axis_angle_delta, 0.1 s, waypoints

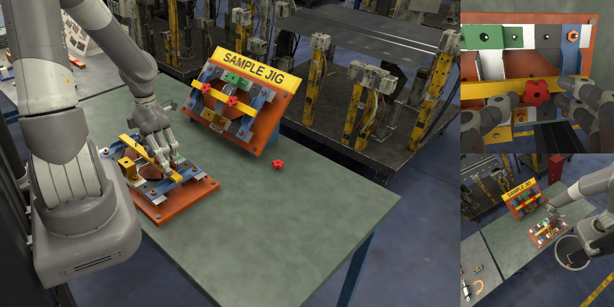R 293 295 122, 4 -13 -99, 26 -96 14, 50, tips 0 -38 176, 30 36 178, 0 35 178, -30 123 159. Base. Camera 105 -615 812, 35 72 -60, 90 -43 1

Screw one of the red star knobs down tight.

position: 0.5 -0.6 0.0; rotation: 0.00 0.00 1.00 51.1; gripper: 5.0; thumb: 0.0 0.1 0.0; index: 0.0 0.0 0.0; middle: 0.0 0.0 0.0; ring: 0.0 0.2 -0.3
base: 0.0 0.0 0.0
